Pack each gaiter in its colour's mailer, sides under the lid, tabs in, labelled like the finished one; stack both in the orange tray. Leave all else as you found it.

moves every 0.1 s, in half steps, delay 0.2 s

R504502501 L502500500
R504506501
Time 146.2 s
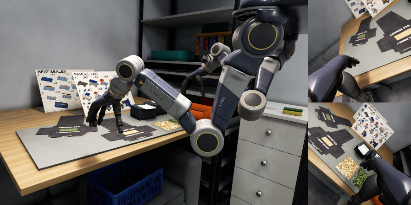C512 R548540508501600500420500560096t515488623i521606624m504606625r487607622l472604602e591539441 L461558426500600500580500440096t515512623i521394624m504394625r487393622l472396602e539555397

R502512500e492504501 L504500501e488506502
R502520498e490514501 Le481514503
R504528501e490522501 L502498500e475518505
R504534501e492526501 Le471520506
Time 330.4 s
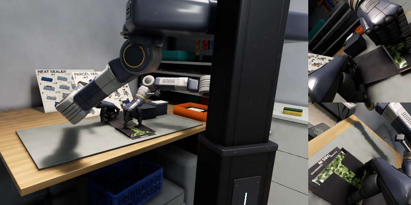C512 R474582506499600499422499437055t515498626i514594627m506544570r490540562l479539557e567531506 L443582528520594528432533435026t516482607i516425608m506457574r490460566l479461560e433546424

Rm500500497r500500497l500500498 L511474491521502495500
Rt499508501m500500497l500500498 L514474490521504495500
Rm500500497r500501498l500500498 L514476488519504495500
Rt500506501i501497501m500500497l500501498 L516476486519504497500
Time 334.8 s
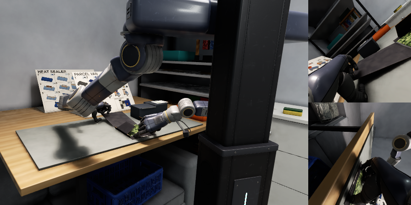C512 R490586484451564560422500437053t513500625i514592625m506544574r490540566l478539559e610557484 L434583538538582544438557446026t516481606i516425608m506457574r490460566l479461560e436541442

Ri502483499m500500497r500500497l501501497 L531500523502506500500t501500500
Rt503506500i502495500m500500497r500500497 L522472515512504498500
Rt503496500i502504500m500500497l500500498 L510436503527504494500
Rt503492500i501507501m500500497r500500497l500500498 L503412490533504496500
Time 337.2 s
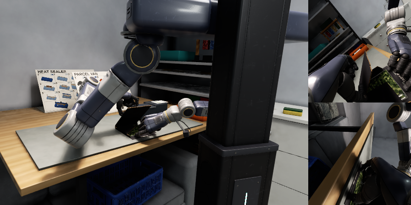C512 R490585484451563560422500437047t510504624i514589625m506543573r490540565l478540559e610557484 L472567499533591524426541447025t514480606i516425608m506457574r490460566l479461560e440555403

R512490486496508497500 L504536503t505504502
R522480471491508495500 L509528495t505507503
R534476458483506490500t504503500i500496500m500500501r500500501l501499501 L514530490t506508503
R533478468478510487500t501511500i500487500 L516538486t508509503
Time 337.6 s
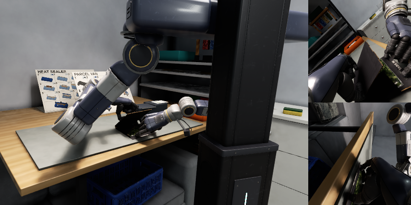C512 R492583480456567560419500441048t514503624i515590625m506543573r490540565l478540559e610559481 L471573501527594520424533445020t512476604i516425608m506457574r490460566l479461560e438554405

R525486491475518490500t500512500i499486500 L518548484t510511503
R517492506475522492500t500512500i500488500 L520558485t511512504
R500504500502498500500t500509500i500495500 L500502502500500500500t514515505
Rt500499500 L500502502t517517505
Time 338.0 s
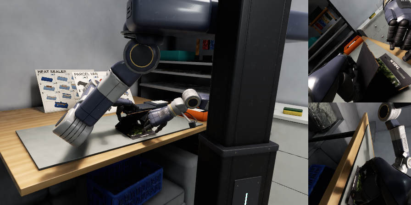C512 R498579477468580552413497451030t515515624i515576625m506543574r490540566l479539560e609561479 L471573499525594522424533445017t506473603i516425608m506457574r490460566l479461560e440555403

Rt500501500i500496500m500500498r500501498l500501498 Lt514514502
Rt500501500i500495500m500500497r500500497l500500498
R501500496m500500497r500500497l500500497
Rt500504500i500497500m500500497r500500497l500500498 L505514495
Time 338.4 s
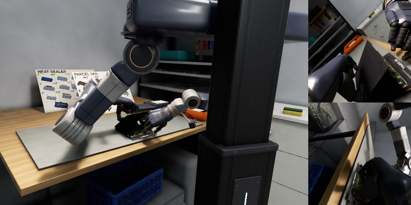C512 R497580477464576554416498446025t515518624i515572625m506543572r490540564l479539558e610560480 L471572500524595521423532445028t518484608i516425608m506457574r490460566l479461560e439554404

Rt500504500m500500497l500501498 L505512497t506507500
Rr500501498 L502510498t506506499
Rt500503499 L502508498t505505499
Rt500503499 L502508498t504504499
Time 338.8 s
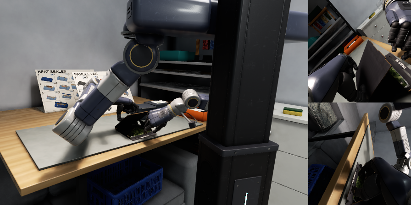C512 R497580476464576554416498446019t515522624i515569625m506543569r490540561l478540556e609560480 L471572500525595520423532445029t520485608i516425608m506457574r490460566l479461560e439554405

L502506498t503503498
Rm500501500 L502504498t501503498
L502502500t501502498
R502502498 Lt500501498
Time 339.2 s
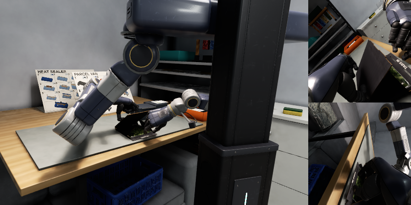C512 R497580476464576554416498446017t515524623i515569625m506543568r490541561l478540555e609560480 L471572500525595520423532445029t520485607i516425608m506457574r490460566l479461560e439554405

Rt500496501i500504500m500500503r500500502l500500502 L502502500t499501498
Lt499501498
Lt498501498
Rm500500504r500500502l500500502
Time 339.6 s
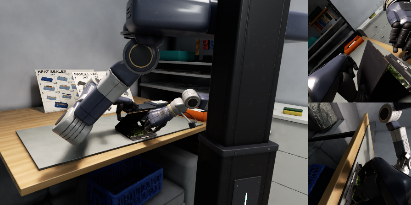C512 R497580476464576554416498446021t515522624i515572625m507544571r490541562l478540557e609560480 L471571500525595521423532445028t519483607i516425608m506457574r490460566l479461560e439554405

Rr500500502 Lt499501498
Rr500500502 Lt499501498
Rr500500502
Rl501499501
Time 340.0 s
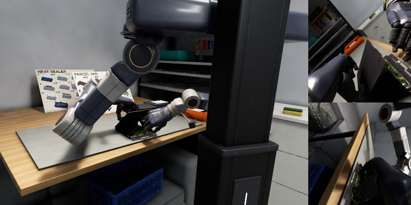C512 R497580476464576554416498446023t515521624i515573625m507544574r490541565l478540559e609560480 L471571501525594521423533445026t518482606i516425608m506457574r490460566l479461560e439554405

Rr500499501
hold
Lt501502499
R507502505503496505500t500498500i500503500
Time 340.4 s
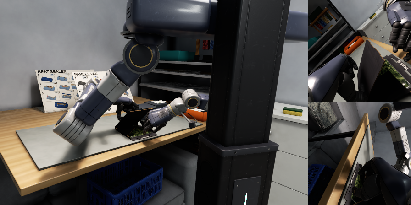C512 R497580476464576554416498446023t515521624i515573625m507544574r490540566l479539560e609560480 L471571501526594521424533445026t517481606i516425608m506457574r490460566l479461560e439554405

R518502519510488514500
R524502530515484520500t500498500
R526502532515482522500 Lt502502499
R518504533513482522500
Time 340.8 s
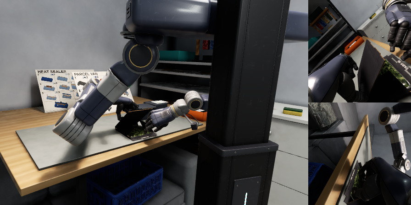C512 R499580480454569556420495440026t515519624i515575625m507544574r490540566l479539560e618554483 L471571501526594521424533445026t518481606i516425608m506457574r490460566l479461560e439554405

R503506535511484520500
R491506535510486517500
R485506534510488517500
R484504528508490515500
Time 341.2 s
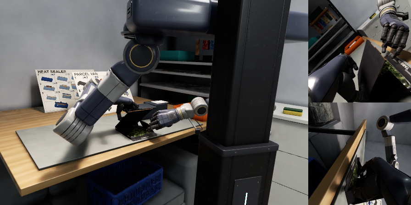C512 R500580488437556555430489430026t515519624i515576625m507544574r490540566l479539560e625544490 L471571501526594521423533445026t519482606i516425608m506457574r490460566l479461560e439554405

R486502514505494509500
R486502502503498505500
R485502494
R487502492
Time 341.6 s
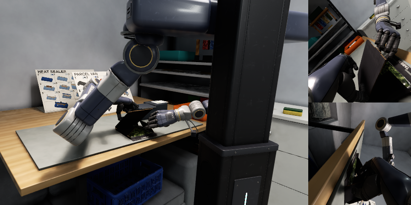C512 R496580492431548553434487426026t515519624i515576625m507544574r490540566l479539560e623541494 L471571501526594521423533445026t519482606i516425608m506457574r490460566l479461560e439554405

R491502493
R491502491 Lt500502500
R491500491 Lt499502500
R491500491 L500502498
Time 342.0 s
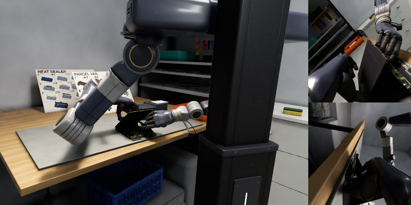C512 R493580491431548554434487426027t515518624i515576625m507544574r490540566l479539560e621544493 L471571501526594521423533445026t519482606i516425608m506457574r490460566l479461560e439554405

R491500491 L501504496501502496500t499501499e496494499
R493502493 L503508492
L503508492500502498500t499500499
L503506492
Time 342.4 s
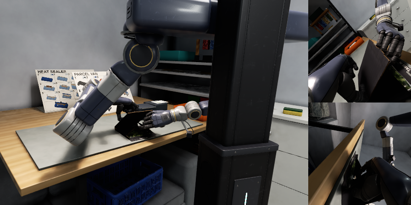C512 R491580489431548554434487426027t515518624i515576625m507544574r490540566l479539560e619546492 L471572500528594521424535445027t518483606i516425608m506457574r490460566l479461560e439554404

L503506494
Rt501501500 L503506494
hold
hold
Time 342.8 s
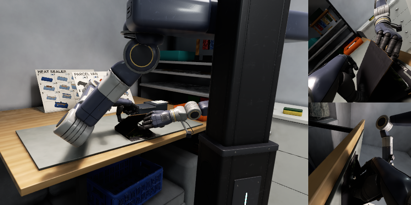C512 R491580489431548554434487426027t515518624i515576625m507544574r490540566l479539560e619546492 L472573499528594521423535446026t517482606i516425608m506457574r490460566l479461560e440555403

hold
Lt501501499
Rt500501500 L500502498500500498500
L498498500495502493500t502501499
L495492503489502488500
L493484509486502484500t501501500
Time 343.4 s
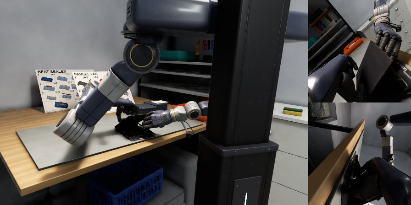C512 R491580489431548554434487426027t515518624i515576625m507544574r490540566l479539560e619546492 L471573499529594520424535446026t518481606i516425608m506457574r490460566l479461560e439554404

L488480514485500480500t499501500
L485480518481498477500t498500501
L485482520479498475500t498500500
L483484524479498475500t498500500
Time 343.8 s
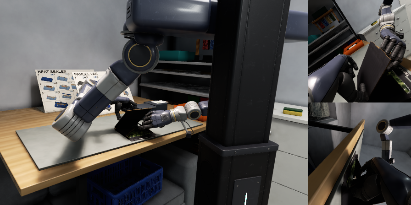C512 R491580489431548554434487426026t515518624i515576625m507544574r490540566l479539560e619546492 L469569501542590509428539442026t518482606i516425608m506457574r490460566l479461560e435551411

R505502497498500498500i500497500 L480486528479496477500
R514500484495510489500t500508499i500494499m500500499r500500499l500500499 L480488529479496477500e483472546
R526496471493520481500i501493499m500500498r500501498l500500498 L479492531481496477500e485472548
R534494474491522479500t501508499i501494499m500500497r500500497 L480494529483496479500
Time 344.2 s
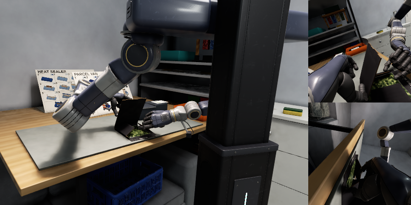C512 R492580489432550554433488427025t515519624i515574625m507544574r490540566l479539560e619547490 L466565507558581496437542434026t516482606i516425608m506457574r490460566l479461560e432546421

R538494487487518476500t500497501i499502501m500500501r500500501l500500501 L477498523488498486500
R536494505481512475500t500495501i499504501 L456502498498498498500
R532494519477506477500e499454552 L433506471507500507500
R531494524473504478500 L421506455513500510500
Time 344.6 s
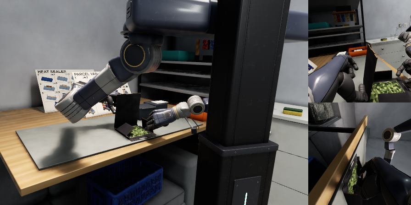C512 R500579485450565558422494438018t515524624i515570625m507544573r490540565l479539559e621550486 L460563512568572489444542429026t516482606i516425608m506457574r490460566l479461560e431542428

R533494527473504478500 L422506451513500510500t500497500i500503500
R530494528473502476500 L433512446512500512500t500496500i500504499m500500499l500500499e485490464
R528494530473502478500 L452520439512498514500t500498500i500502500m499500500l501500500e491500448
R522496531474496486500 L489534432512494514500t501496499i501505499m500500499r500500499l500500499e515528423
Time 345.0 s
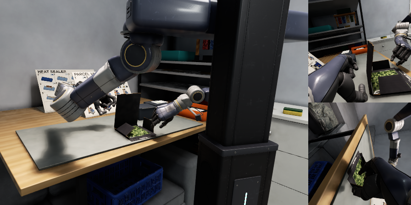C512 R507578491465583544419497442023t515521625i515573625m507544574r490540566l479539560e621536499 L443565503563577496441544432024t516481606i516426608m506457574r490460566l479461560e428541420

R518498533475490494500 L524544429511490512500t501500500i500500501m500500501r499500500l500500501e539552408
R513500538473486502500 L542546427511488512500t500499499i500503499m500500499l500500499e557558407
R508502542473482508500 L546546430511488512500t500502501i500498501m500500501r500500501l500500501e571556413
R502504541472480512500 L544548431509488511500i500498500e581552422
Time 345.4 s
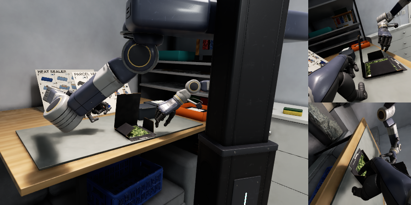C512 R511577498472592526421493439023t515521625i515573625m507544574r490540566l479539560e622527503 L442573488555583506441544432019t517478606i517429607m506457574r490460565l479461559e436551401

R498506540472478512500 L539546437509488509500e586546435
R496506540474478513500 L524526461505492507500e555526465
R497506536476480511500
R499504522485488506500 L503504496
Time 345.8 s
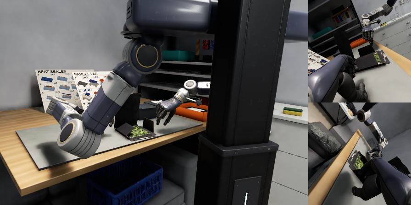C512 R511578506462592500433473431023t515521625i515573625m507544574r490540566l479539560e617535502 L451582475547586518444545430022t517479607i517428607m506457575r490460566l479461560e453561388

hold
hold
hold
L500500498
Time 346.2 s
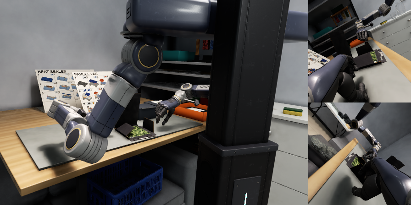C512 R510578510459590489440463429023t515521625i515573625m507544574r490540566l479539560e613536503 L451583474547587517444544430022t517479607i517427607m506457575r490460566l479461560e454561388

hold
R491504493
R475504478
R462504468502500498500 L521500511495502505500
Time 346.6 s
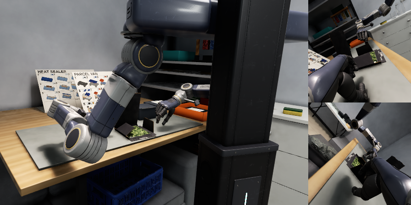C512 R510578510459590489439464429023t515521625i515573625m507544574r490540566l479539560e612536503 L451583474547587517444544430022t517479607i517427607m506457575r490460566l479461560e453561388

R460504468507502495500e475486517 L556500532488506514500
R464506471509502491500e477476521 L569506540483508520500
R467512473512504489500e473476520 L556510532483506518500
R469516476509504491500e471480518 L537516521488504514500
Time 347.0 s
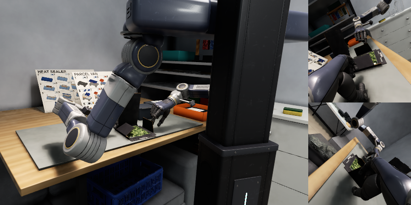C512 R502579504462592492438468429023t515521625i515573625m507544574r490540566l479539560e607534505 L458583479541591510439536429022t517479607i517427607m506457575r490460566l479461560e451560391

R472518480509502493500e474484515 L526518514492502511500
R480520483507502495500e479492509 L523518511495502505500
R489522488505502497500e486500502 L519518509
R495520493 L517514508500500502500
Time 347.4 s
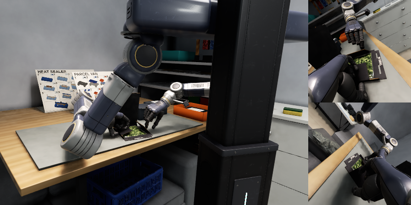C512 R496582500468595500435478428022t515521625i515572625m507544574r490540566l479539560e602532508 L465586483532595501434523429022t517479607i517427607m506457575r490460566l479461560e449560394

R499520496500500498500t500501500 L515510508498500502500
R496520497 L515510508498500502500
R494520497t501503500i500502501 L513510508t500498499i499500501
R495520495 L513510508498500500500
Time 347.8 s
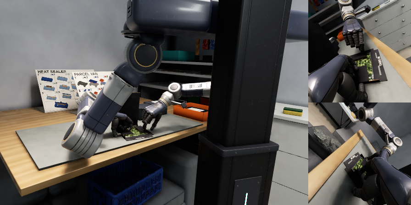C512 R495583499470595502433480428024t514519624i515572625m507544574r490540566l479539560e600531508 L468588485530595499433520428023t516481607i517428607m506457575r490460566l479461560e448559396

Rt501505500 Li499499502
R496520497 Lt500498499
Rt501507500i499503500 Lt500496499i500502501m500500498r500500499l500500499
Lt501493498i501505499m500500497r500500497l501500497
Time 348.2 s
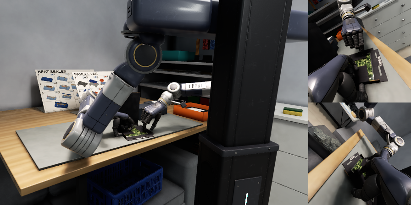C512 R494583498470595502433481428026t514517625i515572626m507544574r490540566l479539560e600531509 L469588485529596498433519428024t516481607i517428606m506457575r490460566l479461560e448560396

R496520497495498503500t501508499 Lt501492498i501506499m500500497
R495522495493496509500t501509499i500502500 Lm500500497r500500497l501499497
R491522493491496509500 Lm500500497r500500497l501500497
R485522490t501510499i501500500 Lt500494499i500502501m500500497r500500497
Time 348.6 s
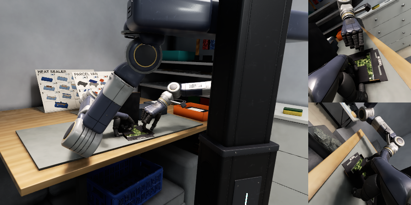C512 R494583498469595502433480428027t515517624i514574626m507544574r490540566l479539560e600532508 L470588486530595498433519428021t517480606i518431605m506456572r490460564l479461557e448560397

R482520487t501511500 Lt500496500i499500502m500500497r500500497l500500498
R482518485498498502500t501513499i500499500 Lt500497499i499499502m500500497l500499498
R484514486t501508500i500498500 Lt500498499r499499499l500499499
R484510486498498500500t501511499i501493499m500500498r500500498l500500499 L500508500500500500500t500499499m500499500r499498500l500499500
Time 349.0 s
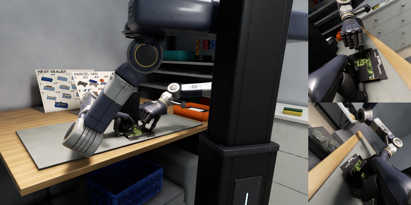C512 R493583498468595500434478428027t515516624i515574625m507544574r490540566l479539560e599532508 L470588486530595498433520428019t516478607i517432605m506456568r491460560l479461554e448560397

R484506486500500500500t501512499m500500497r500500497l500501498 Li499499502m500500502r500499502l500500502
R484504486502500500500m500500497 Lm500500503
R486504486502500498500m500500497r500501498l501501498 L500508500t500500499i499498502m500501503r500500503l500501503
R486504488500498498500e485486508 Lm500500503
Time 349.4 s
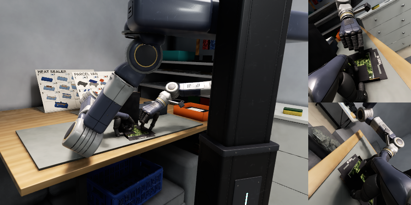C512 R491582496470595502433480429029t516512625i516567624m507544572r490540564l478539558e597531509 L470588486530595498433520429019t517478606i517432605m506456568r490459561l479460555e448560396

R488502488498498500500t499516498 Lr500500502
Lt500499500m500500502l501500501
Lr500500501
R495504491
